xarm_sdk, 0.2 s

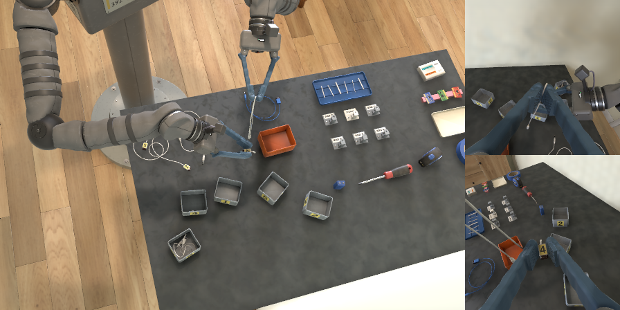R 672 12 1038, 58 63 -52, 74 -68 0, 13. L 610 62 1216, 69 -55 -47, -62 -78 0, 0. Camera 941 -390 2226, -22 28 -93, 60 80 10
right.set_servo_cartesian([671.7, 11.8, 1037.9, 180.0, -58.4, 47.5])
right.set_gripper_position(86)
left.set_servo_cartesian([610.0, 62.4, 1216.3, -179.9, -61.9, -38.6])
left.set_gripper_position(0)

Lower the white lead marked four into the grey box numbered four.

right.set_servo_cartesian([646.5, 34.2, 993.2, 180.2, -56.5, 47.2])
right.set_gripper_position(245)
left.set_servo_cartesian([610.0, 62.3, 1216.1, -179.9, -61.9, -38.6])
